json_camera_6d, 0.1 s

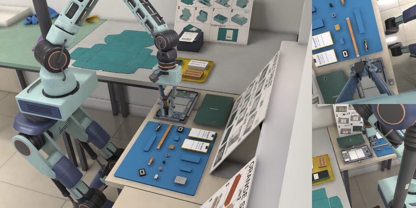R 45 27 1368, 2 89 45, -93 -15 34, 12. Base. Camera 1642, -8 -82 -57
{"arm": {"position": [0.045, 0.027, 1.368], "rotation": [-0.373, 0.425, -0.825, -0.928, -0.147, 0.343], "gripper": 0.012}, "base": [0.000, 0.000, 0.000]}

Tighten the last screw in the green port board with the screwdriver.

{"arm": {"position": [0.046, 0.024, 1.371], "rotation": [-0.370, 0.495, -0.786, -0.927, -0.145, 0.345], "gripper": 0.010}, "base": [0.000, 0.000, 0.000]}
